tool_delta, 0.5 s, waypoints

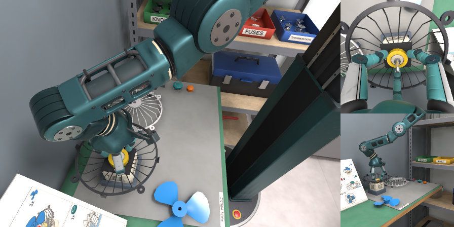R -99 465 229, -1 100 -1, -67 -1 -74, 50, tips 0 -33 152, 29 17 153, -29 17 153. Base. Camera 578, 6 77 63, 100 -8 0

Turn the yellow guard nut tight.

R500500500499500545482t500510497i486492495m515492495 B500500500
